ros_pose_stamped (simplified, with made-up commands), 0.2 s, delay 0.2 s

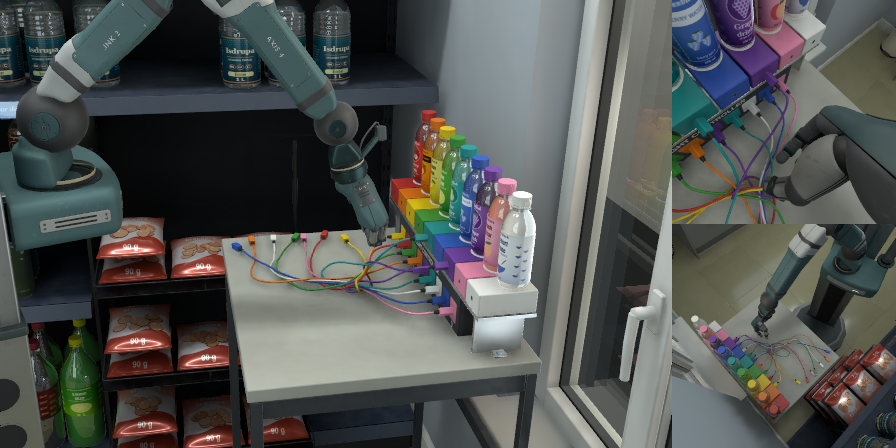R 566 -197 140, 30 50 -81, 2 -86 -52, 11, tips 15 29 124, 15 65 125, 6 43 72. Base. Camera -174 -1384 752, 45 80 -39, 87 -48 1
pose: {position: {x: 0.5658, y: -0.1971, z: 0.1402}, orientation: {x: -0.952, y: 0.033, z: -0.150, w: 0.266}}
gripper: {position: 0.0106}
thumb: {thumb_x: 0.0149, thumb_y: 0.0286, thumb_z: 0.1244}
index: {index_x: 0.0150, index_y: 0.0651, index_z: 0.1255}
middle: {middle_x: 0.0061, middle_y: 0.0434, middle_z: 0.0718}
base: {forward: 0.0000, left: 0.0000, turn_left: 0.000}

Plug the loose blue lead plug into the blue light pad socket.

pose: {position: {x: 0.5352, y: -0.1169, z: 0.1343}, orientation: {x: -0.952, y: -0.121, z: -0.141, w: 0.244}}
gripper: {position: 0.0107}
thumb: {thumb_x: 0.0151, thumb_y: 0.0287, thumb_z: 0.1245}
index: {index_x: 0.0155, index_y: 0.0646, index_z: 0.1254}
middle: {middle_x: 0.0061, middle_y: 0.0433, middle_z: 0.0743}
base: {forward: 0.0001, left: 0.0000, turn_left: 0.001}
